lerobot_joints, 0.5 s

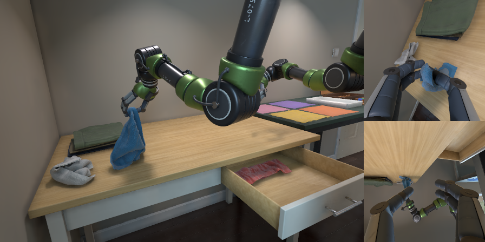R joints 12 19 82 62 -84 171, 573 -128 1021, -31 76 -57, -93 -37 0, 43, tips 0 -31 145, 12 30 146, -12 30 146. L joints 19 11 105 13 -88 76, 596 437 1019, 36 59 -72, 34 -80 -49, 0, tips 0 6 141, 12 -7 144, -12 -6 144. Torso joints 721. Base. Camera -201 533 1184, 90 -36 -26, -38 -92 -5
{"right_j1.pos": 11.9, "right_j2.pos": 19.4, "right_j3.pos": 81.6, "right_j4.pos": 62.2, "right_j5.pos": -84.4, "right_j6.pos": 170.8, "right_grip.pos": 34, "right_thumb_x.pos": 0.0, "right_thumb_y.pos": -30.9, "right_thumb_z.pos": 145.3, "right_index_x.pos": 11.5, "right_index_y.pos": 29.5, "right_index_z.pos": 146.3, "right_middle_x.pos": -11.5, "right_middle_y.pos": 29.7, "right_middle_z.pos": 146.2, "left_j1.pos": 19.1, "left_j2.pos": 10.7, "left_j3.pos": 104.9, "left_j4.pos": 13.0, "left_j5.pos": -88.3, "left_j6.pos": 76.4, "left_grip.pos": 0, "left_thumb_x.pos": 0.0, "left_thumb_y.pos": 6.3, "left_thumb_z.pos": 141.3, "left_index_x.pos": 11.5, "left_index_y.pos": -7.5, "left_index_z.pos": 143.8, "left_middle_x.pos": -11.5, "left_middle_y.pos": -6.4, "left_middle_z.pos": 143.9, "t1.pos": 720.8, "forward.pos": 0.0, "left.pos": 0.0, "turn_left.pos": 0.0}

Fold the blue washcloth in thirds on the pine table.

{"right_j1.pos": 11.9, "right_j2.pos": 19.4, "right_j3.pos": 81.6, "right_j4.pos": 62.2, "right_j5.pos": -84.4, "right_j6.pos": 170.8, "right_grip.pos": 35, "right_thumb_x.pos": 0.0, "right_thumb_y.pos": -31.8, "right_thumb_z.pos": 145.3, "right_index_x.pos": 11.5, "right_index_y.pos": 29.3, "right_index_z.pos": 146.4, "right_middle_x.pos": -11.5, "right_middle_y.pos": 30.0, "right_middle_z.pos": 146.3, "left_j1.pos": 20.5, "left_j2.pos": 9.6, "left_j3.pos": 119.1, "left_j4.pos": 28.2, "left_j5.pos": -97.1, "left_j6.pos": 74.2, "left_grip.pos": 0, "left_thumb_x.pos": 0.0, "left_thumb_y.pos": -10.9, "left_thumb_z.pos": 131.5, "left_index_x.pos": 11.5, "left_index_y.pos": 6.8, "left_index_z.pos": 137.0, "left_middle_x.pos": -11.5, "left_middle_y.pos": 7.2, "left_middle_z.pos": 137.1, "t1.pos": 720.8, "forward.pos": 0.0, "left.pos": 0.0, "turn_left.pos": 0.0}
